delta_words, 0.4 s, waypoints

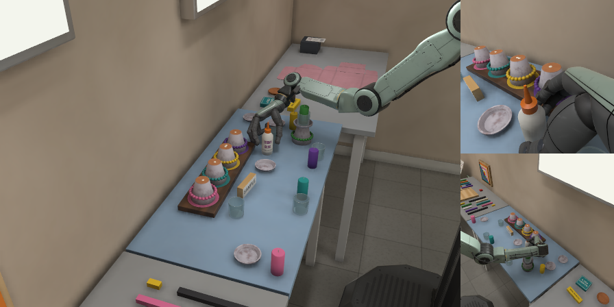R 134 825 1444, 3 75 -66, -100 0 -5, 57, tips 20 18 149, 31 94 150, 9 95 150, -13 50 74. Base. Camera 1699, 0 52 85, 100 1 0

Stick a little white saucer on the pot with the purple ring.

R up 34 away 3 cw 1 open 1t500500500i500500500m500500500r500499505 B500500500
